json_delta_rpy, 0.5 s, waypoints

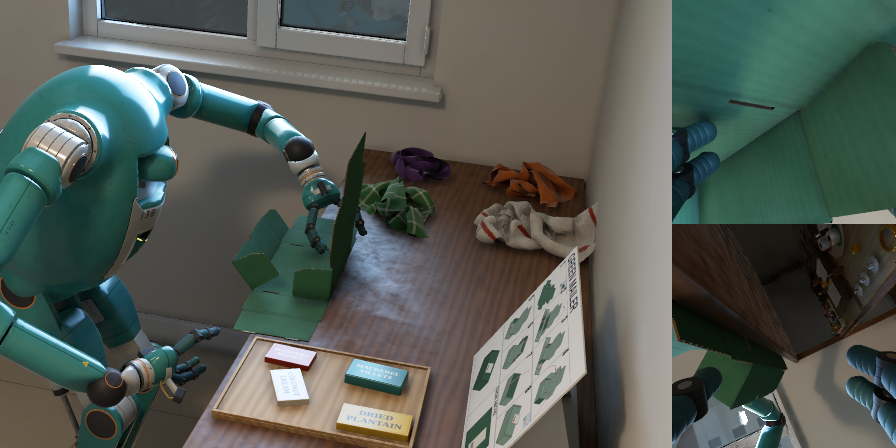R 363 -274 764, 48 88 -8, -38 12 -92, 83, tips 0 -51 145, 12 49 146, -12 50 146. L 543 138 858, 59 -46 -66, 75 61 24, 88, tips 0 53 145, 12 -52 146, -12 -52 147. Base. Camera 914 -1797 1787, -18 89 -41, 97 23 7

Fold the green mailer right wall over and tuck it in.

{"right": {"position": {"x": 4.6, "y": 1.4, "z": -14.5}, "rotation": {"roll": 0.6, "pitch": -2.5, "yaw": 0.0}, "thumb": {"thumb_x": 0.0, "thumb_y": 0.1, "thumb_z": 0.4}, "index": {"index_x": 0.0, "index_y": 0.3, "index_z": 0.0}, "middle": {"middle_x": 0.0, "middle_y": 0.3, "middle_z": 0.0}}, "left": {"position": {"x": -1.6, "y": 0.3, "z": -15.1}, "rotation": {"roll": 1.3, "pitch": 0.2, "yaw": 0.3}, "grip": 0.77, "thumb": {"thumb_x": 0.0, "thumb_y": 0.0, "thumb_z": 0.3}, "index": {"index_x": 0.0, "index_y": -19.3, "index_z": -2.8}, "middle": {"middle_x": 0.0, "middle_y": -0.3, "middle_z": 0.0}}}
